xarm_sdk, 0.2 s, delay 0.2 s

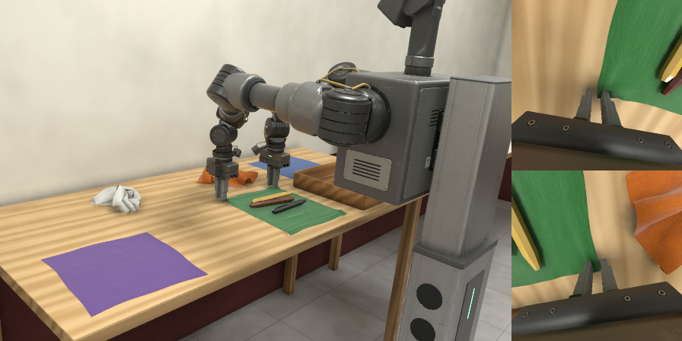R 618 -152 819, 0 0 -100, 100 1 0, 16. L 623 94 819, 0 0 -100, -100 -1 0, 16. Base. Camera -481 1079 1346, 67 -69 -28, -70 -71 7
right.set_servo_cartesian([617.5, -152.4, 819.1, 180.0, 0.0, 90.7])
right.set_gripper_position(121)
left.set_servo_cartesian([622.5, 94.4, 819.1, 180.0, -0.2, -89.5])
left.set_gripper_position(126)
base.move(0.0, 0.0, 0.0)

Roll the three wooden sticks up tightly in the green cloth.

right.set_servo_cartesian([611.9, -149.9, 844.2, 180.0, 0.0, 90.7])
right.set_gripper_position(194)
left.set_servo_cartesian([622.9, 104.7, 846.7, 180.0, -0.3, -89.5])
left.set_gripper_position(204)
